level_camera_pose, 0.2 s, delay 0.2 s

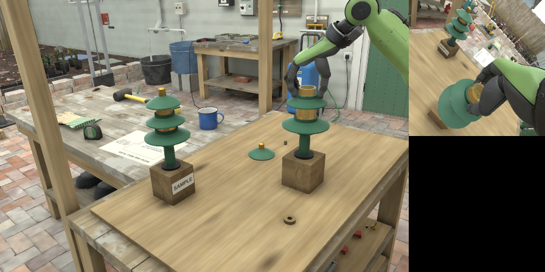R 240 265 836, 2 100 6, -89 -1 46, 45, tips 15 17 124, 21 77 125, 4 78 125, -12 72 122. Base. Camera 546, -3 40 92, 100 7 0
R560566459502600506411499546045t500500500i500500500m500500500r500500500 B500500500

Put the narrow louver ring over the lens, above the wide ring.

R560568459502600506411499545031t501517497i499489498m500494498
